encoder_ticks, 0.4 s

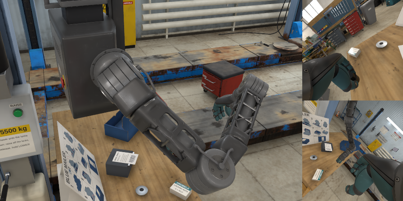R joints 34 46 -35 109 87 -82 -59, 463 -168 1238, 11 3 -99, -16 99 1, 43, tips 15 18 124, 21 75 125, 4 76 125, -13 76 122. L joints 4 27 -38 86 60 -55 -69, 362 112 905, 0 1 -100, -8 100 1, 18, tips 15 -29 124, 21 -63 125, 4 -60 126, -13 -56 122. Torso joints 651. Base. Camera -160 -922 1879, 34 79 -51, 92 -39 1
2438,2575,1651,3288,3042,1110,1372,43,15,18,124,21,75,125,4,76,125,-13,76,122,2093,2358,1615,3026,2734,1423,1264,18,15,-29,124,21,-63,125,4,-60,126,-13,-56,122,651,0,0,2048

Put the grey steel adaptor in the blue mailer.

2438,2575,1651,3288,3041,1110,1372,43,15,18,124,21,76,125,4,76,125,-13,76,122,1980,2472,1657,3182,2779,1411,1292,3,16,-50,117,21,-50,121,4,-52,122,-13,-56,122,651,0,0,2048
